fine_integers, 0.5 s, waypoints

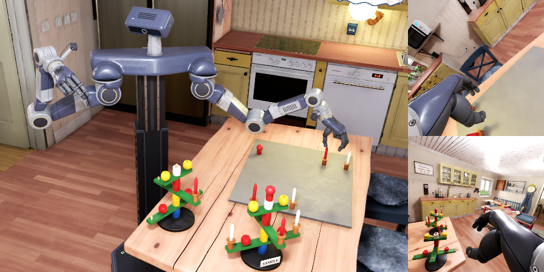R 339 -301 473, 35 58 -74, 91 0 42, 46, tips 15 16 125, 23 77 126, 6 78 126, -10 40 66, -21 39 59. L 392 729 188, -5 6 -100, -64 -76 -2, 45, tips 15 -16 125, 24 -77 126, 6 -77 125, -10 -40 66, -21 -39 60. Base. Camera 1809 -273 1063, -85 25 -46, 26 97 4
33912,-30136,47297,-18496,-21296,-10697,4609,1511,1642,12469,2341,7729,12556,620,7774,12570,-978,4026,6592,-2118,3890,5931,39209,72931,18792,-29108,10617,1035,4537,1456,-1637,12461,2359,-7678,12568,608,-7671,12530,-975,-4047,6615,-2147,-3866,5992,0,0,0

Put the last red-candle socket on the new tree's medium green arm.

33917,-30110,47311,-18491,-21287,-10716,4622,1523,1622,12470,2338,7733,12554,617,7729,12566,-991,4084,6542,-2104,3956,5852,27078,78423,7705,-30438,6680,1049,4528,1466,-1628,12462,2357,-7631,12565,605,-7676,12526,-980,-4052,6547,-2129,-3861,5997,1,-1,0
